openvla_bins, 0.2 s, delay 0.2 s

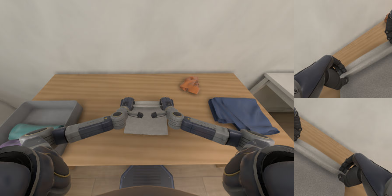R 104 54 706, -10 27 96, -1 -96 27, 7, tips 16 37 124, 21 58 125, 4 59 125, -13 57 122, -28 58 109. L -103 53 705, 10 27 96, -1 96 -27, 13, tips 16 -32 125, 21 -61 125, 4 -61 125, -13 -60 122, -28 -62 109. Base. Head 0 52. Camera 1424, 0 -62 -79

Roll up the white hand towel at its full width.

128 128 128 114 128 126 45 128 128 128 128 128 128 128 128 128 128 128 128 128 128 128 128 129 128 115 128 129 39 128 128 128 127 128 128 128 128 128 128 128 128 128 128 128 128 128 128 128 128
